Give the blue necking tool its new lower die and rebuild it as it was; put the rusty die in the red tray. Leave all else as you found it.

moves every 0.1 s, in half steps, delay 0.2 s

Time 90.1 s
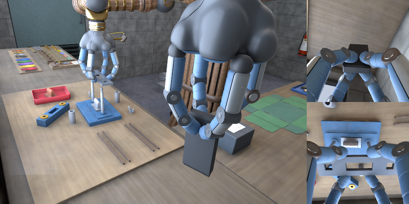C526 R449574463500600500479500402059t500460678i538498677m497539678r461503677e417512562 L525539322500600501599500515017t500519678i517503677m496482678r481496677e520484426

R500512504i489511496m511488495 Lt497484490
R502502504 Lt497484490
R502498504 Lt497484491
Ri488512495m512488495 Lt497484491
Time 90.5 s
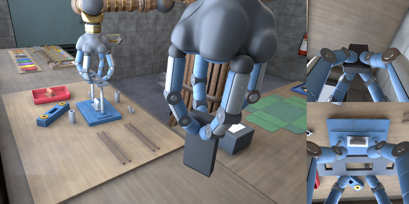C526 R447577464500600500479500402059t500460678i538498677m497539677r461503677e416514564 L525539322500600501599500515017t500518678i517503677m496482678r481496677e520485425

R500496504 Lt497484491
Lt497484490
Lt497484490
R502496504 Lt497484490
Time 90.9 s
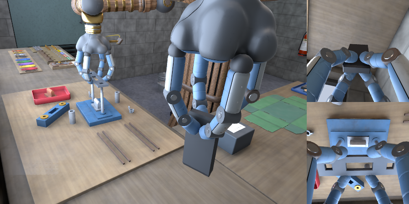C526 R447577464500600500479500402059t500460678i539498677m498539678r461503677e416514564 L525539322500600501599500515017t500519678i517503677m496482678r481496677e520485426

Lt497484491
R502496504 Lt497484491
Lt497484491
Lt497484490
R502496504 Lt497484490
Lt497484490
R501506506499502498500 Lt497484490
R501518511499506498500 Lt497484491
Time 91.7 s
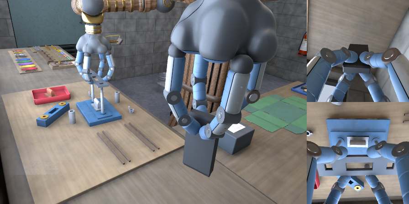C526 R447577464500600500479500402059t500460678i539498677m498539678r461503677e416514564 L525539322500600501599500515017t500518678i517503677m496482678r481496677e520485426

R501528511 Lt497484491
R501534506498502501500 Lt497484491
R500554504 Lt497484490
R502576504e508542498 Lt497484490
